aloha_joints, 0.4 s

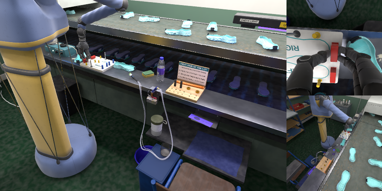R joints 71 20 -112 106 -67 -25 98, 544 0 807, 0 1 -100, 25 97 1, 18, tips 0 -20 176, 15 20 178, -15 20 178. Torso joints 911. Base. Camera -1011 -1080 1562, 80 24 -55, 30 -96 1
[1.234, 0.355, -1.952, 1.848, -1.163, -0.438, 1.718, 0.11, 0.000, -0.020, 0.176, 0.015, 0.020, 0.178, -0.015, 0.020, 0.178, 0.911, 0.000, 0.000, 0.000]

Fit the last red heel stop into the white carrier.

[1.224, 0.353, -1.955, 1.835, -1.153, -0.446, 1.707, 0.02, 0.000, -0.012, 0.174, 0.015, 0.012, 0.175, -0.015, 0.013, 0.175, 0.911, 0.000, 0.000, 0.000]
